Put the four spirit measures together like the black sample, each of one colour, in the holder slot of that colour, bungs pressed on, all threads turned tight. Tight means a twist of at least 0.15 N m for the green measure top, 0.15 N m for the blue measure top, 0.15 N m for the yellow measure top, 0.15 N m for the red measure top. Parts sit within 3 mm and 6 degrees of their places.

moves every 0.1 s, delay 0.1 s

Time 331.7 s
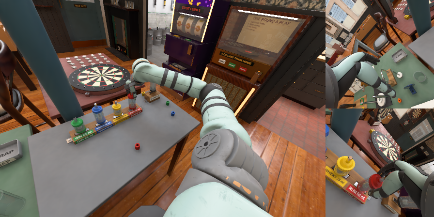C541 R470599381502600501429501570047t512509604i517569605m503569605e558565348 L380559257500600500579500439081t513510603i518411604m503410605e392531170 E448537

R500498499499451500500e489515500
R501498499499451501500
R501499499499450501500
R500498498500450500500
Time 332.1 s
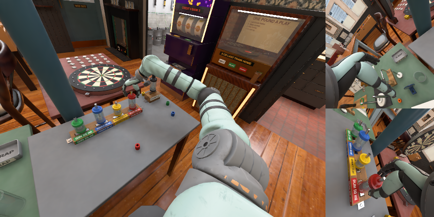C541 R470599381501600500400501503048t512509605i517569605m503569605e555570348 L380559258500600500579500439081t513510603i518411604m503410605e392531170 E448537

R500498498500454500500
R500498498500471500500
R500497498501490499500
R501497499
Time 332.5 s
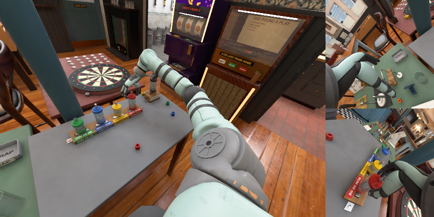C541 R470599381499600500418499443048t512509605i517569605m503569605e541571350 L380559257500600500579500439081t513510603i518411604m503410605e392531170 E448537

hold
Rt501504500i500497500m500497500
R501499499t501506500i500495500m500495500
R501500498500501500500m500495500
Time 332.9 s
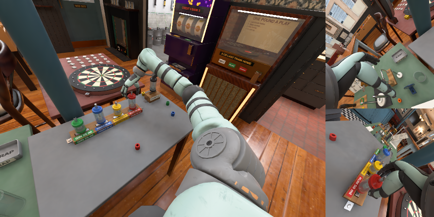C541 R470599381500600501418501443047t512509605i517569605m503569605e540570350 L380559257500600500579500439081t513510603i518411604m503410605e392531170 E448537

Rt500505500i500495500m500495500
R501499499500501500500t500504500i500495500m500495500
R501498499500502500500t500499500i501500500m500495500
R501499499500503500500t500503500i500498500m500499500
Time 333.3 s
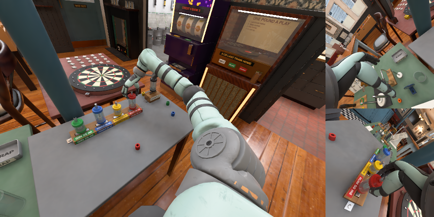C541 R470600381500600500417501444037t513514605i517564606m504563605e541570350 L380559257500600500579500439081t513510603i518411604m503410605e392531170 E448537

R501499499500504500500t501511498i500493499m500498499
R500498499500507500500t501520496i499488498m500496499
R500498499500515500500t502521495i499487497m500494498
R501499498500523500500t502522495i499485497m500492498
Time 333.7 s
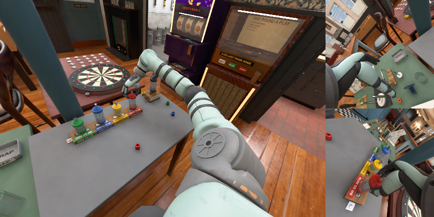C541 R470600381501600500413501450035t513515604i518563606m503562605e543571350 L380559257500600500579500439081t513510603i518411604m503410605e392531170 E448537

R501499498500534500500
R501498499501544500500e529498495
R501498499501548501500
R501499499501548501500
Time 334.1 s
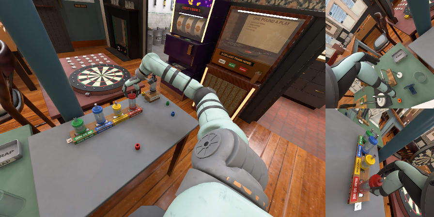C541 R470599381502600500400502499034t512516605i517563606m503562605e554570348 L381559257500600500579500439081t513510603i518411604m503410605e392531170 E448537

R500499499500548500500
R500499499500548501500e496492502
R501499499501549501500
R501499499501549500500
